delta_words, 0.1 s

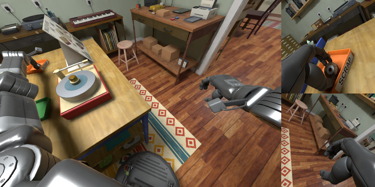R 247 325 237, 4 95 30, 1 -30 95, 36, tips 15 21 124, 24 72 125, 6 73 125, -10 40 66, -21 39 60. L -770 356 564, -29 90 32, 71 42 -56, 37, tips 15 -20 124, 24 -73 125, 6 -73 125, -10 -43 56, -22 -42 51. Base. Camera 386, -6 79 61, 100 7 0

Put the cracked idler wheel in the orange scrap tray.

R right 0 open 1t500500500i500500500m500500500r500500499l501500499 L right 0 close 15t500492499i499504500m501503499r500500500l501501501 B500500500
